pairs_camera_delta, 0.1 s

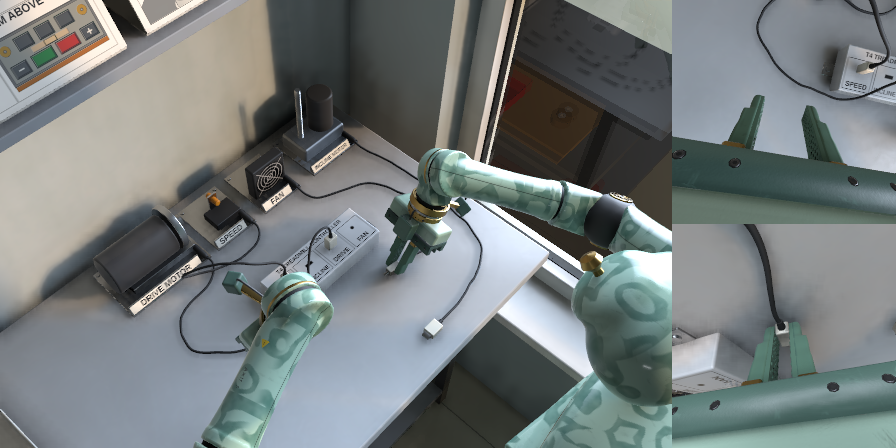R 111 72 1366, -34 76 55, 63 62 -47, 13. L -111 169 1142, -29 30 91, 70 -58 42, 42. Base. Camera 1162, -1 -59 -81

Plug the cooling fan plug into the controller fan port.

R: position x=-1 y=-5 z=-7 rotation rx=+1.5 ry=-0.6 rz=-0.8 grip=-13 | L: position x=+0 y=+0 z=+0 | base forward=+0 left=+0 turn_left=+0.0
